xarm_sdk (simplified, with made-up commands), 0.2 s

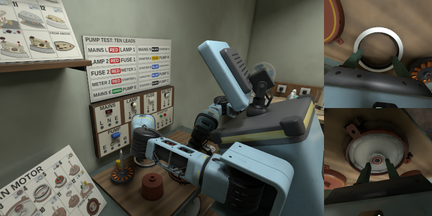R 404 5 49, 24 24 -94, -71 70 -1, 42. L 620 70 57, -1 -1 -100, -26 97 0, 85. Base. Camera -31 664 651, 63 -70 -33, -74 -67 1
right.set_servo_cartesian([404.3, 5.3, 48.8, -179.7, 19.8, -134.7])
right.set_gripper_position(321)
left.set_servo_cartesian([619.6, 70.1, 57.0, -179.7, -0.5, -164.9])
left.set_gripper_position(657)
base.move(0.0, 0.0, 0.0)

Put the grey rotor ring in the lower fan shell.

right.set_servo_cartesian([404.3, 5.3, 47.8, -179.7, 19.7, -134.7])
right.set_gripper_position(322)
left.set_servo_cartesian([619.0, 70.8, 46.0, -179.7, -0.5, -164.8])
